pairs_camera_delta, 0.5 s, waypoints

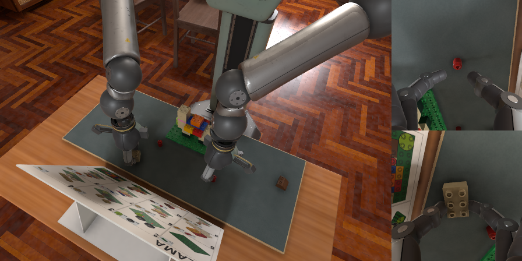R -195 75 736, -4 60 80, 2 -80 60, 25, tips 0 -22 144, 23 97 134, 0 21 146, -23 97 134. L 59 120 688, -6 60 80, -65 59 -48, 29, tips 0 24 145, 23 -99 132, 0 -22 146, -23 -102 129. Base. Camera 688, 5 -59 -80

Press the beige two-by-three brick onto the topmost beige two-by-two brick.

R: position x=+40 y=-72 z=-52 rotation rx=+0.0 ry=+5.2 rz=+6.9 grip=-15 thumb thumb_x=+0 thumb_y=+23 thumb_z=-10 index index_x=+0 index_y=-8 index_z=+6 middle middle_x=+0 middle_y=-34 middle_z=-17 ring ring_x=+0 ring_y=-10 ring_z=+8 | L: position x=+1 y=-1 z=+0 rotation rx=+0.1 ry=-0.4 rz=-0.6 grip=+1 thumb thumb_x=+0 thumb_y=+0 thumb_z=-1 index index_x=+0 index_y=-4 index_z=-4 middle middle_x=+0 middle_y=+0 middle_z=+0 ring ring_x=+0 ring_y=+0 ring_z=+0 | base forward=+0 left=+0 turn_left=+0.0
